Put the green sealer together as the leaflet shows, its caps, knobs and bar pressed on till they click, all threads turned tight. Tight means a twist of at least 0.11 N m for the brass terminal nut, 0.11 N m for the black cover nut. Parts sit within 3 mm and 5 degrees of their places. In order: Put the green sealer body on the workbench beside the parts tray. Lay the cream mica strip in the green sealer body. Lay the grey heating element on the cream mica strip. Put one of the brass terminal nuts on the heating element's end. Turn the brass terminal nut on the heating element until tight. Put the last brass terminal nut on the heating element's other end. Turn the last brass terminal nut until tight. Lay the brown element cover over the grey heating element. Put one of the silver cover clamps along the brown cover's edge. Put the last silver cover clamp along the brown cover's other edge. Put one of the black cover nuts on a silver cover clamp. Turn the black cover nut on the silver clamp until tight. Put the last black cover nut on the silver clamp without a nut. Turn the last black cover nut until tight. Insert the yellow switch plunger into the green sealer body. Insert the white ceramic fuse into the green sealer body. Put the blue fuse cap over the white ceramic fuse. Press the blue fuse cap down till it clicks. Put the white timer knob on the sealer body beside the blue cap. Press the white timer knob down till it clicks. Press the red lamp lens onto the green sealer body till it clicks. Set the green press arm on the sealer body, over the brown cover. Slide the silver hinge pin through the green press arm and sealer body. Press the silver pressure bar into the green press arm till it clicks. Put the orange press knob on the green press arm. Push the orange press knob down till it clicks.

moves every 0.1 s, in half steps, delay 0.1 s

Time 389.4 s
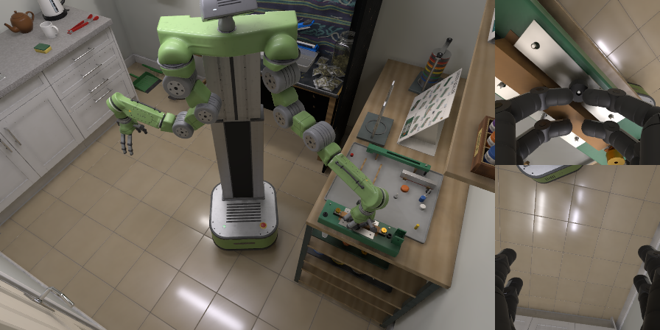C552 R346804521500600500472500404126t518426647i518574647m482574647r482426647e418766509 L606823414501599511400501505008t518512629i518488629m482487631r482512630e560743466

L516512497503626501500t500501503
L514512493502626499500i500499503
L511512490502624499500t500502503
L507512488504624498500
L505512487502626499500t500503503
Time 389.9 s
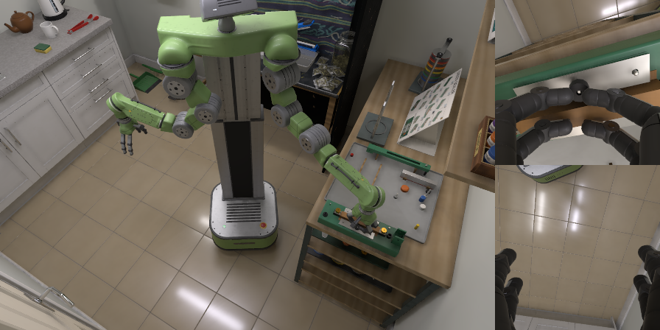C552 R346804521500600500472500404126t518426647i518574647m482574647r482426647e418766509 L610823411511599504459501591007t519511630i518488630m482487631r482512630e557749468

L502514486502626499500i500498503
L498514486501626497500t500503504
L494514487501624497500
L490514489501624497500i500497503
L489514490502626499500i500497503
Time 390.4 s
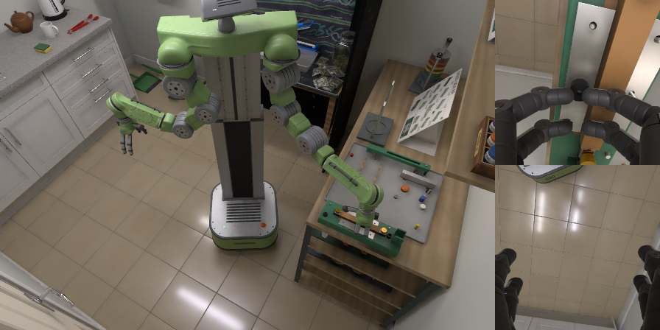C552 R346804521500600500472500404126t518426647i518574647m482574647r482426647e418766509 L610823406510599493554500584007t519511630i518488630m482487631r482512630e556754471

L486514494500626500500t500504504
L485514496500624500500
L482514500499624498500
L482514504497626499500t499505504i500497503
L484514508498626501500
